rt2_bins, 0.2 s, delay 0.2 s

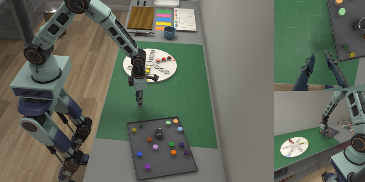R 504 -16 903, 1 1 -100, 29 -96 0, 35. Base. Camera 585 -940 1867, -7 72 -69, 99 10 0

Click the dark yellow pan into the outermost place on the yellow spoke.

0 125 91 127 127 129 111 189 128 128 128
